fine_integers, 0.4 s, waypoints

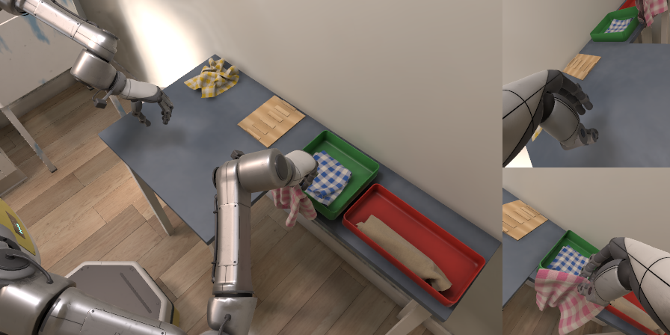R 671 -376 158, 2 4 -100, 100 1 2, 0, tips 18 48 132, 25 62 135, 6 62 134, -11 59 131. L 562 73 123, -3 -7 -100, -89 46 0, 34, tips 14 -26 134, 25 -75 135, 7 -75 135, -11 -76 131. Base. Camera 293 -709 968, 34 45 -83, 73 -68 -7
67069,-37646,15764,-21996,-22297,-655,0,1827,4765,13188,2510,6209,13466,574,6177,13383,-1110,5854,13109,56239,7261,12328,15970,-26312,592,3363,1447,-2551,13389,2481,-7533,13528,652,-7536,13512,-1142,-7598,13123,0,0,0

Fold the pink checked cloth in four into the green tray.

71162,-37349,14539,-22005,-22302,-678,0,1919,6220,12591,2317,5126,13056,569,5802,13209,-1112,5847,13110,56328,7355,12262,15961,-26320,584,3330,1410,-2535,13387,2479,-7540,13526,650,-7543,13509,-1138,-7580,13118,-8,80,3
